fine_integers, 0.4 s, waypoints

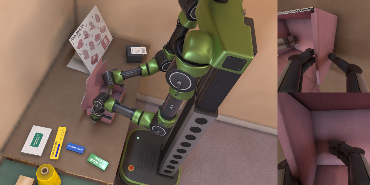R 418 -127 17, 0 -3 -100, 3 100 -3, 48, tips 0 -42 145, 12 23 144, -12 22 144. L 438 85 51, 9 -50 -86, 16 86 -49, 19, tips 0 20 144, 12 -17 146, -12 -16 146. Base. Camera 213 878 1372, 1 -62 -79, -97 -20 14
41788,-12653,1705,434,31374,-411,4775,0,-4235,14529,1152,2345,14358,-1152,2154,14373,43790,8457,5085,1966,29027,-7773,1921,0,1969,14379,1152,-1705,14612,-1151,-1620,14611,0,0,0

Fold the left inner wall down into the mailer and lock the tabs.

41516,-12560,794,394,31430,-540,5516,0,-4008,14541,1152,3262,14660,-1152,3059,14672,44098,8780,3810,2116,28548,-7740,358,0,1422,14274,1152,-852,14315,-1151,-842,14338,-1,10,2
